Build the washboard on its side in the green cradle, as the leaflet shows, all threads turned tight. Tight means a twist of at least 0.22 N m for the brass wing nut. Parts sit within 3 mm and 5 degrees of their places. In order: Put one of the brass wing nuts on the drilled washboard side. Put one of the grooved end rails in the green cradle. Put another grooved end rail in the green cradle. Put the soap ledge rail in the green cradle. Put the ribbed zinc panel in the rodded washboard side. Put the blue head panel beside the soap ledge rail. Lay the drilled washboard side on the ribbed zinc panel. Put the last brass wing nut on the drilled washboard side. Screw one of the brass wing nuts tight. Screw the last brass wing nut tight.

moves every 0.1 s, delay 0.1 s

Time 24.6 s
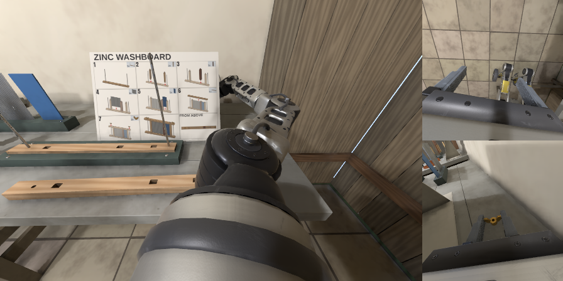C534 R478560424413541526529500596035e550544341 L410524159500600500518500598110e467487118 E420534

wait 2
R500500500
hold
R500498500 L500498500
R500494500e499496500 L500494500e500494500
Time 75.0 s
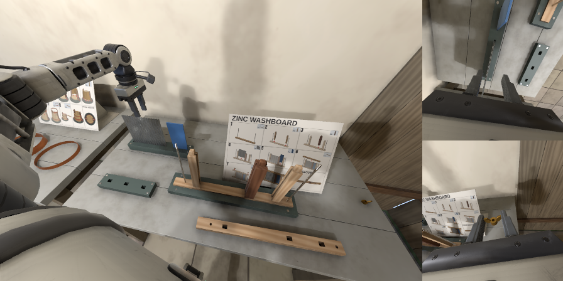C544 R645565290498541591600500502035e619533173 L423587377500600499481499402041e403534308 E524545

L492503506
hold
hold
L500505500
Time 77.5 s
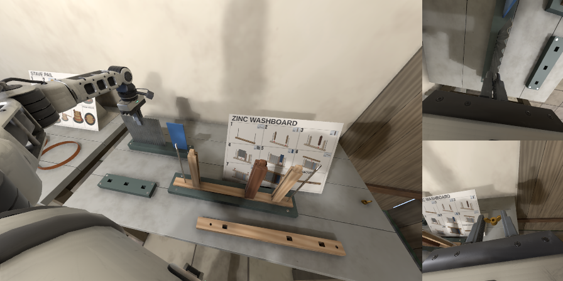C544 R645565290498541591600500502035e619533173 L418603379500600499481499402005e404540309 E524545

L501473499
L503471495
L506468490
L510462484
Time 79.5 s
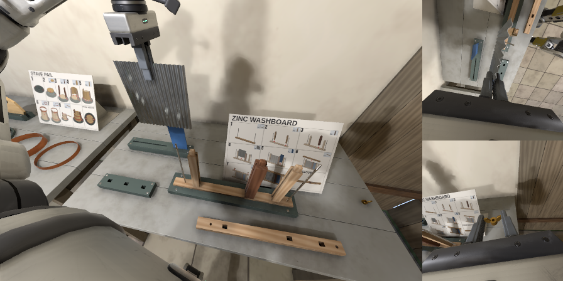C544 R645565290498541591600500502035e619533173 L463537342499600500481500402005e405512307 E524545

L550497481e527477509
L550496480e531479510
L550497480e534484511
L549498480e536485510
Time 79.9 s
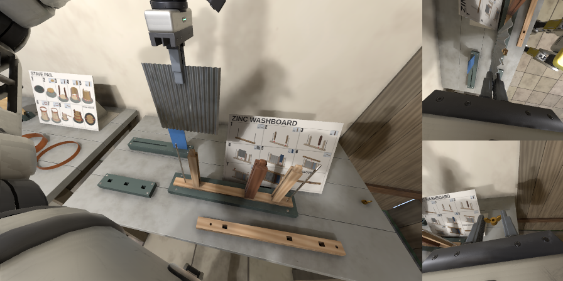C544 R645565290498541591600500502035e619533174 L485536333500600500481500402005e417504312 E524545

L547499478e536487508
L542503473e533489505
L537507469e529491503
L528509472500500500500
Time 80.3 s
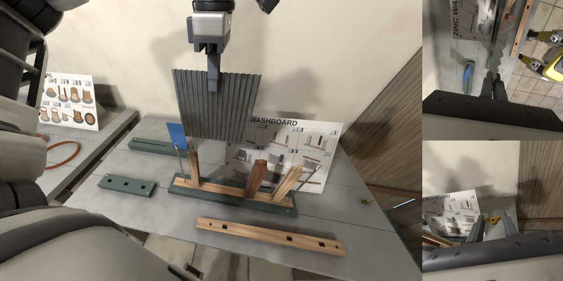C544 R645565290498541591600500502035e619533173 L504537323500600500481500402005e432498316 E524545

L519510479
L510512488
L504513495
L501513499
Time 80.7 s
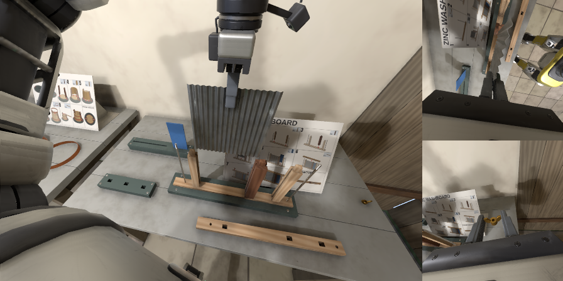C544 R645565290498541591600500502035e619533173 L511542315500600500481500402005e440497317 E524545

L500512500
L500507500
L499502500
hold
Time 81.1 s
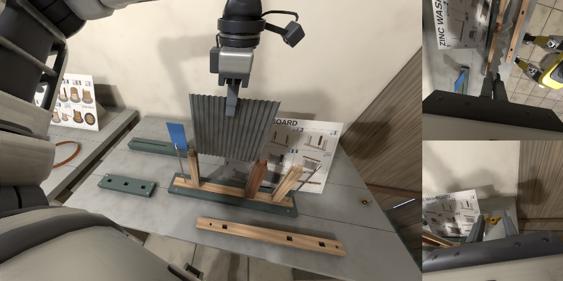C544 R645565290498541591600500502035e619533173 L512546315500600500481500402005e440499318 E524545

hold
L500500500
L500502500
L500504500
L500505500
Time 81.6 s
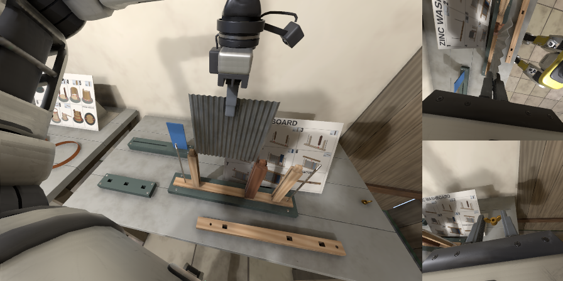C544 R645565290498541591600500502035e619533173 L511546315500600500481500402005e440499318 E524545

L500505500
L500505500
L500505500
hold
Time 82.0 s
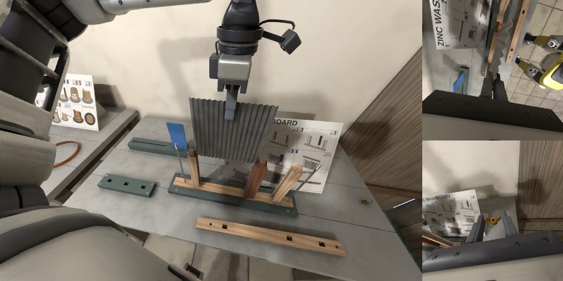C544 R645565290498541591600500502035e619533173 L511549315500600500481500402005e440500318 E524545

L500501500
hold
hold
L500505499
L500511499e500501501
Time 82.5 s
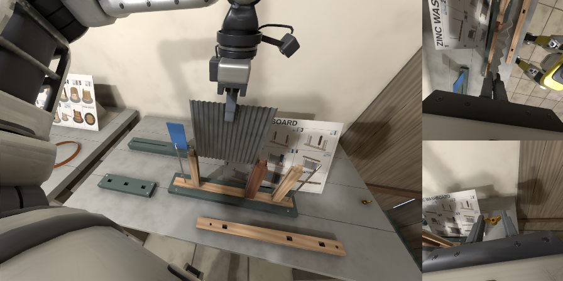C544 R645565290498541591600500502035e619533173 L511550315500600500481500402005e440501319 E524545

L500514500
L500514500
L500515500
L500515500
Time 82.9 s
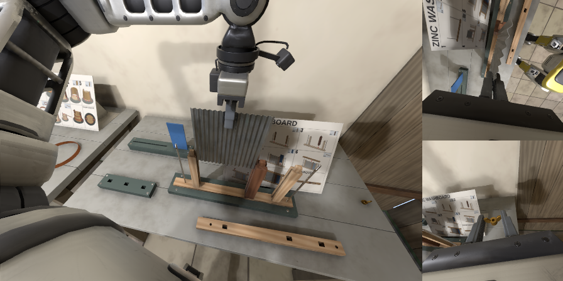C544 R645565290498541591600500502035e619533173 L511557315500600500481500402005e439503320 E524545

L500515500
L500515500
L500515500
L500515500
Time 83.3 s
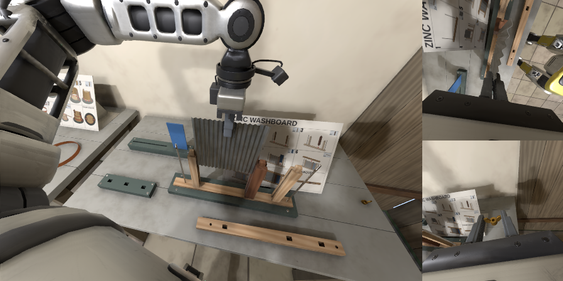C544 R645565290498541591600500502035e619533173 L512562315500600500481500402005e440506321 E524545

L500515500
L500514500
L499515500e501504501
L500515500e501503501
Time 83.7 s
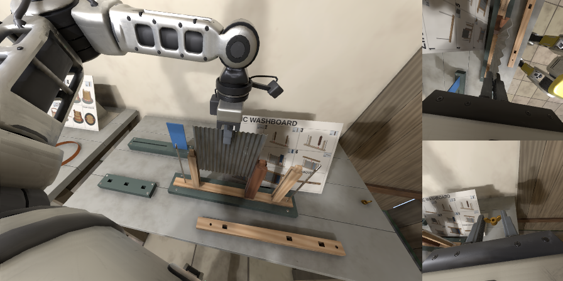C544 R645565290498541591600500502035e619533173 L512569315500600500481500402005e440509322 E524545

L500514500
L500515500
L500515500
L500515500
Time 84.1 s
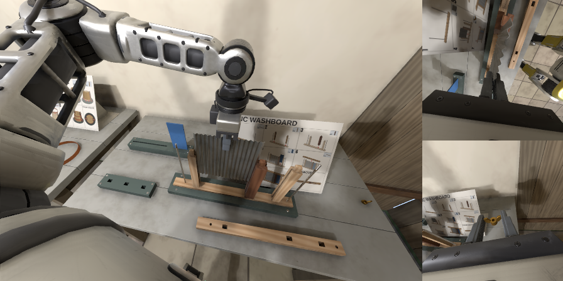C544 R645565290498541591600500502035e619533174 L511576315500600500481500402005e440511322 E524545

L500515499
L500515499
L500514500
L500515500
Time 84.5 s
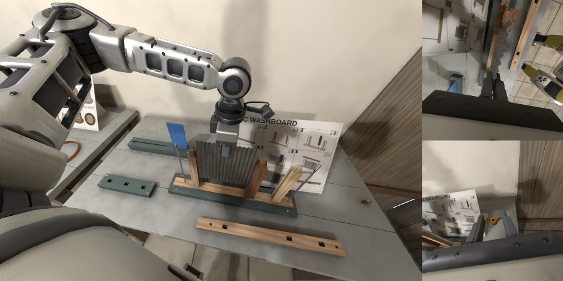C544 R645565290498541591600500502035e619533173 L511582315500600500481500402005e441514323 E524545

L499515500
L500515500
L500515500e503504501
L500515500
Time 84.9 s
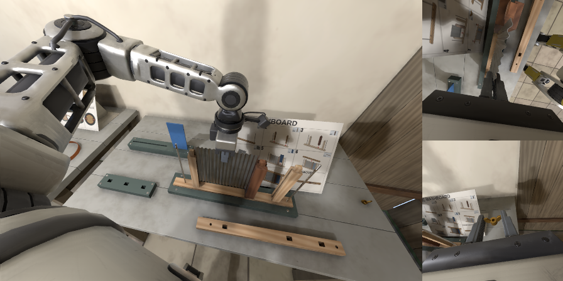C544 R645565290498541591600500502035e619533173 L511589315500600500481500402005e442518324 E524545

L500514500
L500513500
L500512500
L500510500
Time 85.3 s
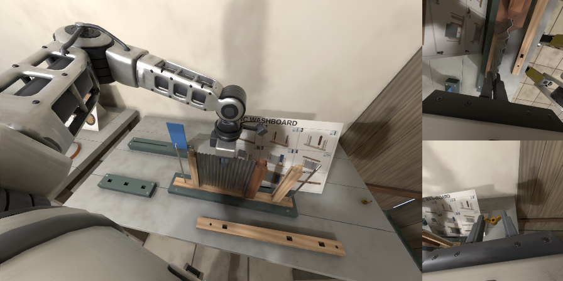C544 R645565290498541591600500502035e619533173 L511596315500600500481500402005e443521325 E524545

hold
L500501500
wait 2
L500499500500500500525
L500498500
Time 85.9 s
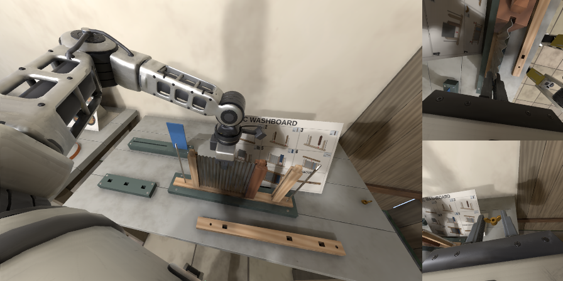C544 R645565290498541591600500502035e619533174 L512598315500600500481500402005e443522325 E524545

hold
hold
hold
hold
hold
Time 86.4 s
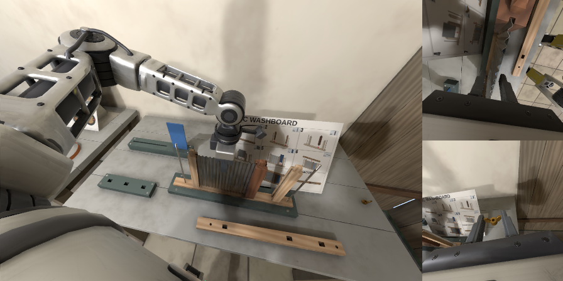C544 R645565290498541591600500502035e619533173 L512598315500600500481500402030e443521325 E524545

L500491500
L500481500
L500469500
L499461500e494479495
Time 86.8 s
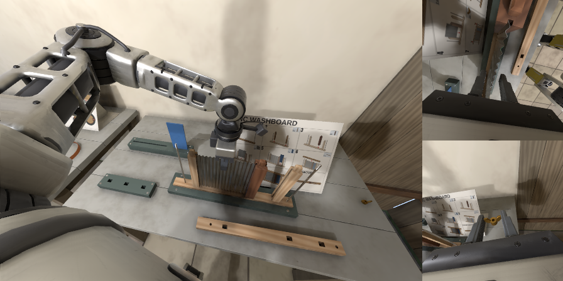C544 R645565290498541591600500502035e619533173 L512594315500600500481500402030e442520325 E524545

L496457503
L492461508
L482475519
L473488530
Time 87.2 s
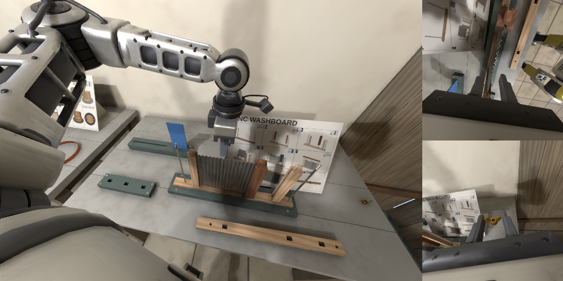C544 R645565290498541591600500502035e619533174 L510577317500600500481500402030e438512322 E524545

L467496536
L465499537e471506492
L465500537e473504491
L465499537
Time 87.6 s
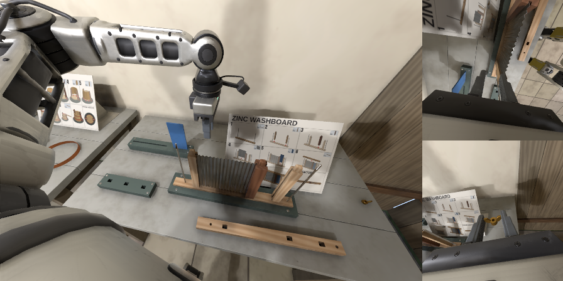C544 R645565290498541591600500502035e619533173 L497573330500600500481500402030e425514319 E524545

L465499537
L466500536
L467504536
L468509535500500500505
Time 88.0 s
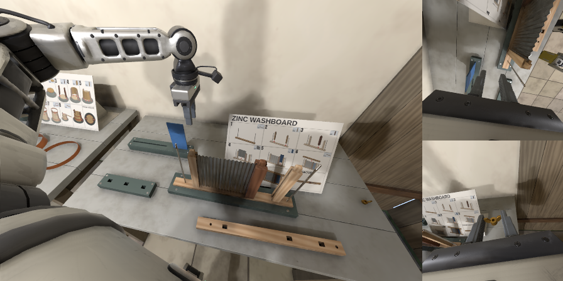C544 R645565290498541591600500502035e619533173 L482573346500600500481500402030e416517316 E524545

L469515533e493505497
L471520531501500500509
L474525527
L477527523
